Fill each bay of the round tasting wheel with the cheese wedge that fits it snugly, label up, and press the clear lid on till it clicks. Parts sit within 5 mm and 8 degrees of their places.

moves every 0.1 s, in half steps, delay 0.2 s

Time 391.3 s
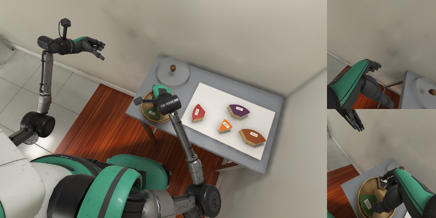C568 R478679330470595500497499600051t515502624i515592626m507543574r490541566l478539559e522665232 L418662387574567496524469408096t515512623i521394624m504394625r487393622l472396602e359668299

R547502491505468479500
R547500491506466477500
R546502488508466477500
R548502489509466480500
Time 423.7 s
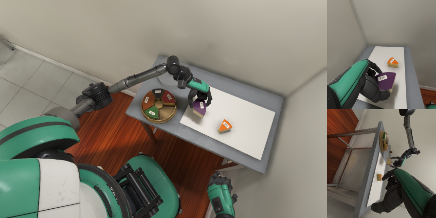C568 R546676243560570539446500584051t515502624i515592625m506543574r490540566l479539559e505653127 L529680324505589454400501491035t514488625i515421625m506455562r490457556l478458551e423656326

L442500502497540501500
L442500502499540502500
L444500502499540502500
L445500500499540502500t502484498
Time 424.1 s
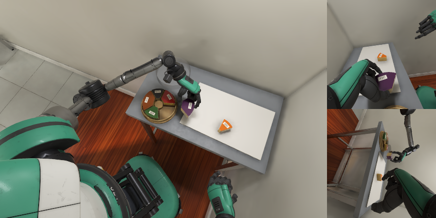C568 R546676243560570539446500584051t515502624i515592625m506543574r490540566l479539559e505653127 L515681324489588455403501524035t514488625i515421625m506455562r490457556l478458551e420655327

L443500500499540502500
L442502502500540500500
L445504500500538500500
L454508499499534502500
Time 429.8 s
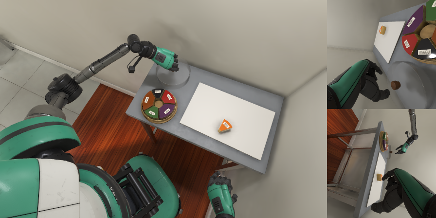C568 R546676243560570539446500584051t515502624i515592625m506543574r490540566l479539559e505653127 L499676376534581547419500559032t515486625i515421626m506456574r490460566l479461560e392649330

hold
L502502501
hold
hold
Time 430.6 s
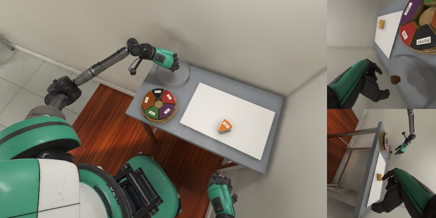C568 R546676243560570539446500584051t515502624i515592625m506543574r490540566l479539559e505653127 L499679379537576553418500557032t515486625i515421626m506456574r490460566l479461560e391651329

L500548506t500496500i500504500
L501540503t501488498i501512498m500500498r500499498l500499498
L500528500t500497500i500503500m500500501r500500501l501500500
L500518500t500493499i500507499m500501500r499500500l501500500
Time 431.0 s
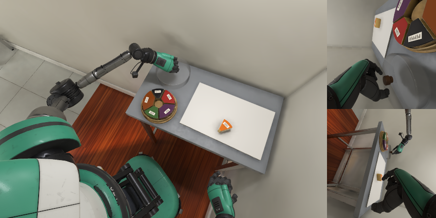C568 R546676243560570539446500584051t515502624i515592625m506543574r490540566l479539559e505653127 L499688380537576553418500557028t515483625i515423626m506456574r490460566l479461560e392654328

Lt499503501i499497501m500500501r500500501l500500501
hold
Lt500500501i500501500
Lt500495500i500506500
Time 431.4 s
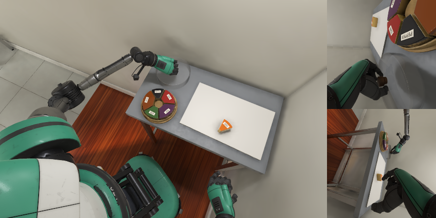C568 R546676243560570539446500584051t515502624i515592625m506543574r490540566l479539559e505653127 L499692381537576553418500557018t515476624i515430625m506457574r490460566l479461559e393655327

Lt500494500
Lt500494500i500505500
Lt500498500i500501500
Lt501491498i501510498m500500499r500500499l500500499
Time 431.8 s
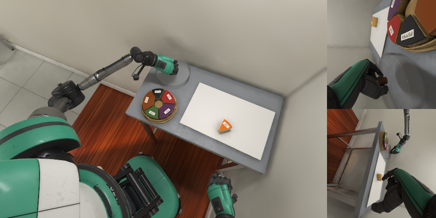C568 R546676243560570539446500584051t515502624i515592625m506543574r490540566l479539559e505653127 L499692381537576553418500557015t515474625i515432626m506456574r490460566l478461560e393655327

Lt501483495i502518495m500500497r500500497l501500497
Lt502477492i504524491m500500497
L500496500m500500497r500500497l501499497
L498486499t502476492i503523492m500500497r500500497
L498472499t502479493i502520493m500500497r500500497l500500498
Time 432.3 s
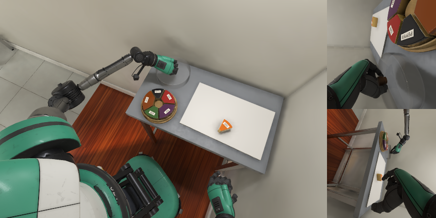C568 R546676243560570539446500584051t515502624i515592625m506543574r490540566l479539559e505653127 L499692381537576553418500557010t515471624i515435625m506456572r490460564l479461558e393655327

L499450497t502481494i502518494m500500497r500500497l500500498
L496432492t501486496i502513496m500500497r500500497l500500498
L490430473t502482495i503516495m500500497l500499498
L482444452t502479493i503519493m500500497r500499498l500499498
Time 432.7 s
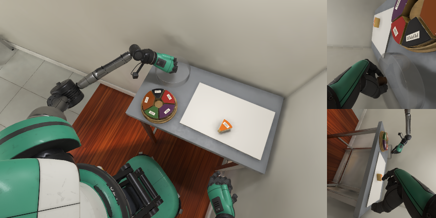C568 R546676243560570539446500584051t515502624i515592625m506543574r490540566l479539559e505653127 L499687380537576553418500557010t515471624i515436625m506456568r490460560l479460554e392654328

L472468427t502476492i503522492m500499498l500499498e438470496
L464488408t503473490i504525490m500499498r499499499
L459500395t503470489i505527489r499499499
L459502391t503469488i505529488
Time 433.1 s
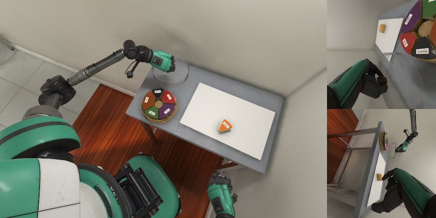C568 R546676243560570539446500584051t515502624i515592625m506543574r490540566l479539559e505653127 L496675371537576553418500557010t515471624i515436625m506456564r491459557l478459552e384648329

L461504392r500499499
L462506394r500498499e450490468
L467510411
L474514434
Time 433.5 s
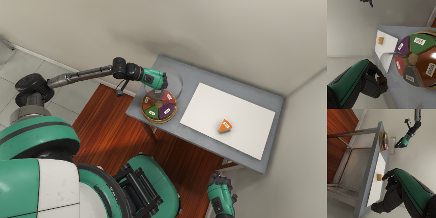C568 R546676243560570539446500584051t515502624i515592625m506543574r490540566l479539559e505653127 L487675349537576553418500557010t515471624i516436625m507455563r490458556l478459551e368639325

L484516461
L492514480
L497508495
L500504500
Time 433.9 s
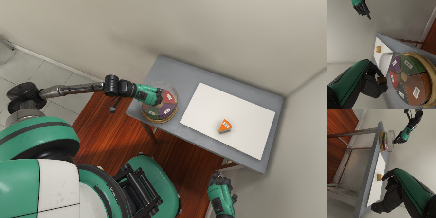C568 R546676243560570539446500584051t515502624i515592625m506543574r490540566l479539559e505653127 L481678334537576553418500557010t515471624i516436625m507455563r490457556l478459551e362643318

L500500500
hold
hold
hold
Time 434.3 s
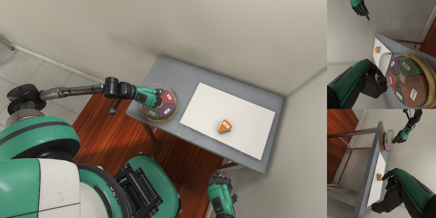C568 R546676243560570539446500584051t515502624i515592625m506543574r490540566l479539559e505653127 L481679334537576553418500557010t515471624i516436625m507455563r490457556l478459551e361644317

L499502502503500497500
L497506501506500494500
L497516501509500492500
L497524501507500492500
L500532500
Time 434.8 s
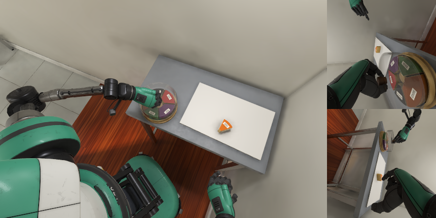C568 R546676243560570539446500584051t515502624i515592625m506543574r490540566l479539559e505653127 L481680334538574555418501557010t515471624i516436625m507455563r490457556l478459551e360645315

L500532500503500499500
L500532500
L500530500
L500532500
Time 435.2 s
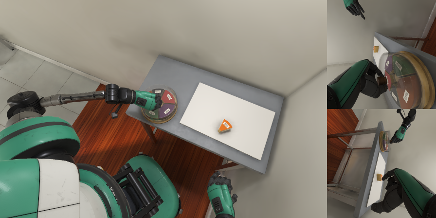C568 R546676243560570539446500584051t515502624i515592625m506543574r490540566l479539559e505653127 L481687334541571558418501557010t515471624i516436625m507455563r490457556l478459551e359648312

L500532500
L500532500t505470488i505527488
L499538502t504470488i505528488
hold
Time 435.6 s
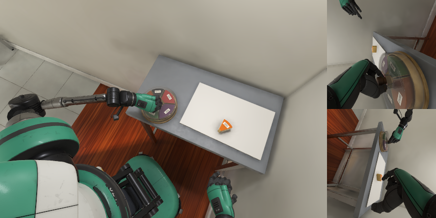C568 R545676242560569539446500584051t515502624i515592625m506543574r490540566l479539559e505653127 L481691334542569559418502557009t514470624i515437625m507455563r490457556l478459551e359649311

hold
hold
hold
L501520504
L501506504
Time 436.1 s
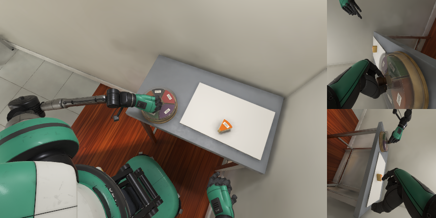C568 R545676242560569539446500584051t515502624i515592625m506543574r490540566l479539559e505653127 L481691334543568559418503557010t513471624i515438625m507455563r490457556l478459551e359650310

L501498503
L499494502
L500494500
L500494500
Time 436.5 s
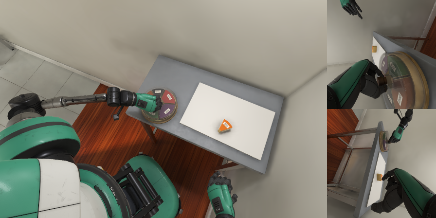C568 R546676243560570539446500584051t515502624i515592625m506543574r490540566l479539559e505653127 L481691334541570558418502557010t515471624i516437625m507455563r490457556l478459551e359649311

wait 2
L500498500
L500502500t501477492i502522491
Lt500492498i500508498
Lt501500500i501499500
